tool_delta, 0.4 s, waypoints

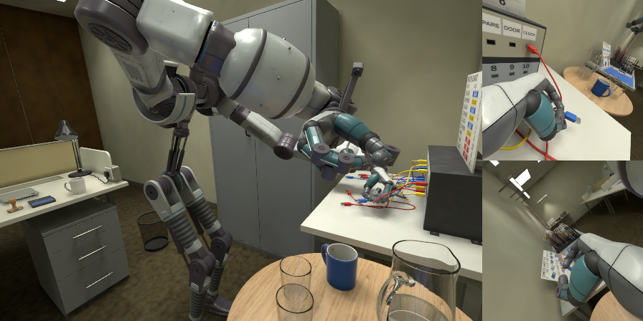R 164 93 289, 34 34 -88, -93 0 -36, 7, tips 24 39 133, 26 78 135, 9 54 93. L 476 418 872, -71 64 -30, -39 0 92, 0, tips 23 -54 132, 27 -69 136, 8 -56 79. Base. Camera 1251, -2 24 97, 100 7 0

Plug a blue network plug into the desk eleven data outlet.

R500500500500500500501t500500500i500500500m500500499 L482519521500500500501t504483490i504519488m500500501 B500500500
